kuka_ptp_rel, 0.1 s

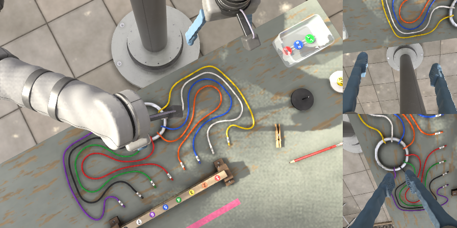R joints 89 21 -81 82 -133 122 -86, 578 -75 173, -2 0 -100, 97 25 -2, 22. L joints 98 44 -80 126 -119 123 -137, 387 151 229, 0 0 -100, 3 -100 0, 124. Camera 647 -3 877, -13 2 -99, 16 99 0

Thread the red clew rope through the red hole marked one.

R: PTP_REL {A1 -1.55, A2 -2.32, A3 0.43, A4 -5.15, A5 -1.13, A6 -1.51, A7 4.41}
